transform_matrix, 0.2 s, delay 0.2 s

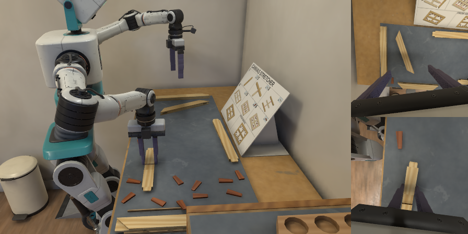R 271 -328 24, 0 1 -100, 97 -24 0, 35. L 500 80 230, 0 0 -100, 0 -100 0, 128. Base. Camera 162 -1144 613, 23 86 -45, 96 -27 -3
right matrix: 0.240 0.971 0.000 0.271 0.971 -0.240 0.005 -0.328 0.005 -0.001 -1.000 0.024; gripper: 0.035
left matrix: 1.000 0.001 0.000 0.500 0.001 -1.000 0.000 0.080 0.000 0.000 -1.000 0.230; gripper: 0.128
base: 0.000 0.000 0.000

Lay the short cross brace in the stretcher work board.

right matrix: 0.244 0.970 -0.003 0.271 0.970 -0.244 0.003 -0.327 0.003 -0.003 -1.000 0.042; gripper: 0.025
left matrix: 1.000 0.001 -0.001 0.500 0.001 -1.000 0.000 0.080 -0.001 0.000 -1.000 0.230
